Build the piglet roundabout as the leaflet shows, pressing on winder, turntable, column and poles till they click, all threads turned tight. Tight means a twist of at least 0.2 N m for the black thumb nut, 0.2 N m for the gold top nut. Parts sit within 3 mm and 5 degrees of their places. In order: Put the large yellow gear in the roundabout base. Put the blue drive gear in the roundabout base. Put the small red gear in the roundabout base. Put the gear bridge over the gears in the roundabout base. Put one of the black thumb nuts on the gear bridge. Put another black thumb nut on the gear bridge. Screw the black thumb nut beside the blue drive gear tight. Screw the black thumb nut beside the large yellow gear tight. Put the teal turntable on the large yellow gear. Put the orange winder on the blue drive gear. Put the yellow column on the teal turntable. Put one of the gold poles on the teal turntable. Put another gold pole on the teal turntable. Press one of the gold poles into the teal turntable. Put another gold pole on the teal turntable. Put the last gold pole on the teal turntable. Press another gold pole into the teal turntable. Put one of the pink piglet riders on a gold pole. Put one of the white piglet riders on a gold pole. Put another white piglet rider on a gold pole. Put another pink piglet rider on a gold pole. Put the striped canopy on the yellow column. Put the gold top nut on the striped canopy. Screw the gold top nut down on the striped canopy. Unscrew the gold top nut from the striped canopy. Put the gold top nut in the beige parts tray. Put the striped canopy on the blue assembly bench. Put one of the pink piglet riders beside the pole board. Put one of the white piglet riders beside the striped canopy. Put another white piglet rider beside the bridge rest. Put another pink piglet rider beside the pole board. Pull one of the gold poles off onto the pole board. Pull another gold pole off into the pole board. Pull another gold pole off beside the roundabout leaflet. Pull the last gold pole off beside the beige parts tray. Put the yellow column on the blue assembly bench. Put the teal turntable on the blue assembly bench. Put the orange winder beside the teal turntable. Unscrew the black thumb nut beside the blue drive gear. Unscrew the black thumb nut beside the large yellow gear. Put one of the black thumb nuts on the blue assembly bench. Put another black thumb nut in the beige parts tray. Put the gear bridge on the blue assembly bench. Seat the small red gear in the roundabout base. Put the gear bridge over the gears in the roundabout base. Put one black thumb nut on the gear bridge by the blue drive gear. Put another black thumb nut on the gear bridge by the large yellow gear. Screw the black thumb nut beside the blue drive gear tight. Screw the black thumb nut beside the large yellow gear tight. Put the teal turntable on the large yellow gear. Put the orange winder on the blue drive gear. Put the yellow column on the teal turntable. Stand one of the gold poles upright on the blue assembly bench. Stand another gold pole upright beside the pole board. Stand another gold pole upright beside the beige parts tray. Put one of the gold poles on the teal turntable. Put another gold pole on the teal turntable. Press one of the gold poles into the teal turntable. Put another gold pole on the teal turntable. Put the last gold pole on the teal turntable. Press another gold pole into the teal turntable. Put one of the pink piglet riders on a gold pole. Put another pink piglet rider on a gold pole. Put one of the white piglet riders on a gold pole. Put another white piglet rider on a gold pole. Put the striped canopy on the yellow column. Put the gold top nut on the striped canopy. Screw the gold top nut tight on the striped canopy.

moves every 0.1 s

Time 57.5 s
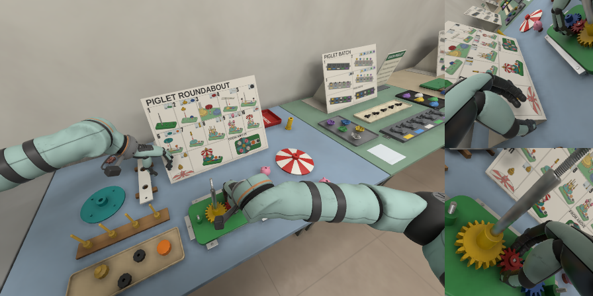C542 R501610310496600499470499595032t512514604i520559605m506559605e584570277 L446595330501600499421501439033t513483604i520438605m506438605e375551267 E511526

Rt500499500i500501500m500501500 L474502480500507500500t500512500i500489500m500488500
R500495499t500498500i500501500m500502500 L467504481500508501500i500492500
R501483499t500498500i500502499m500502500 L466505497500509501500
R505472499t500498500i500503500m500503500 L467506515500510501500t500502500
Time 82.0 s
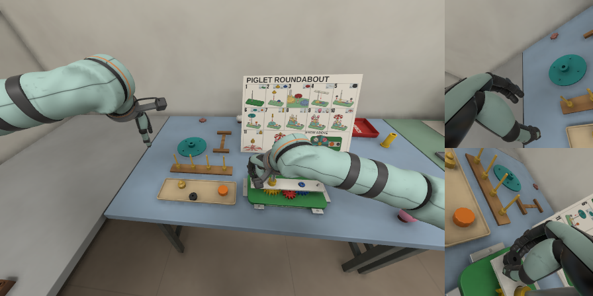C542 R521602326499600499466501594020t513522604i520555605m505555605e596565271 L445565337500600499537499407050t512492605i520429605m505429605e387528279 E511526

hold
hold
hold
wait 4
R500501499
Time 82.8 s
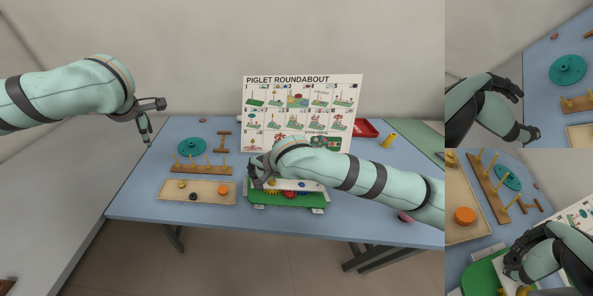C542 R521602326499600499466501594020t513522604i520555605m505555605e596566271 L445565337500600499537499407050t512492605i520429605m505429605e387528279 E511526

R500503498
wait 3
Rt501505499i500497499m500497499
Rt500499500i500499500m500499500
R500498498i500501500m500501500
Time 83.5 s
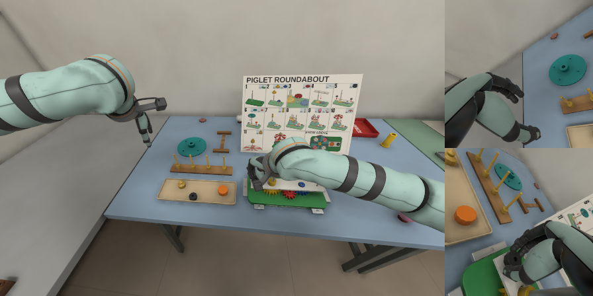C542 R521603326499600499466500594022t512522604i520555606m505556605e596566271 L445565337500600499537499407050t512492605i520429605m505429605e387528279 E511526

R500495499t500498500i500502500m500502500
R500484499t500498500i500502500m500502500
R498473498501499500500t500497500i500503500m500502500
R486478497501493500500t500495500i500507500m500505500
